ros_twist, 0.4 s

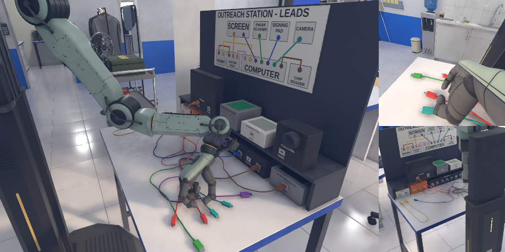R 419 -425 30, -2 -45 -89, -100 5 0, 7, tips 22 38 129, 24 76 131, 8 53 89, -14 48 80. Camera 172 -937 566, 35 84 -42, 92 -39 -1

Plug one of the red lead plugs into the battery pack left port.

twist: {linear: {x: -0.013, y: -0.052, z: -0.056}, angular: {x: 0.00, y: 0.00, z: 0.00}}
gripper: {position: 0.008}
thumb: {thumb_x: 0.000, thumb_y: 0.000, thumb_z: 0.000}
index: {index_x: 0.000, index_y: 0.000, index_z: 0.000}
middle: {middle_x: 0.000, middle_y: 0.000, middle_z: 0.000}
ring: {ring_x: 0.000, ring_y: 0.000, ring_z: 0.000}
